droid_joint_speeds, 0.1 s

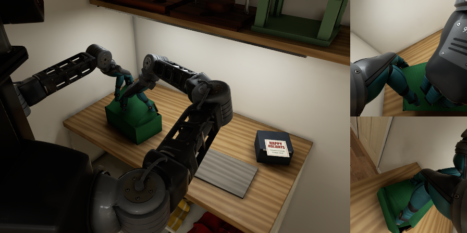R joints 98 31 -104 69 123 -60 -56, 638 -127 126, 5 -11 -99, 12 99 -10, 96, tips 16 -15 122, 21 105 124, 3 109 125, -13 110 120. L joints 86 -5 -74 34 69 -63 16, 729 -61 147, -9 -3 -100, -91 41 7, 96, tips 15 12 123, 21 -98 126, 4 -104 126, -11 -103 122. Torso joints 426. Base. Camera -278 -326 778, 80 4 -60, 5 -100 0

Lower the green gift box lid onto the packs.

[-0.16, -0.01, 0.03, -0.08, -0.08, 0.05, -0.15, 0.11, -0.012, 0.008, 0.001, 0.000, 0.000, 0.000, 0.000, 0.000, 0.000, -0.002, -0.015, -0.002, 0.23, -0.31, 0.05, -0.94, 0.36, 0.00, -0.67, 0.09, 0.000, 0.000, 0.000, -0.007, -0.022, -0.005, 0.022, -0.003, -0.002, -0.015, -0.009, -0.010, 0.040, 0.000, 0.000, 0.00]
